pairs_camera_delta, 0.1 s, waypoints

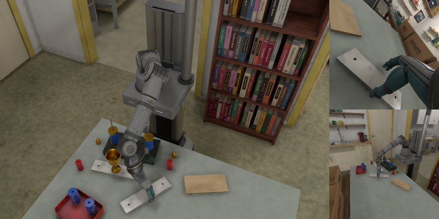R -74 332 1226, 0 68 73, 55 61 -57, 68, tips 13 -1 105, 18 80 105, 4 79 105. Base. Camera 1954, 0 -69 -73

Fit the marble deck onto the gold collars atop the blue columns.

position x=-1 y=+3 z=+3 rotation rx=-0.2 ry=+0.2 rz=+0.1 grip=-1 thumb thumb_x=+0 thumb_y=+0 thumb_z=+0 index index_x=+0 index_y=+0 index_z=+0 middle middle_x=+0 middle_y=+0 middle_z=+0 | base forward=+1 left=+0 turn_left=+0.0
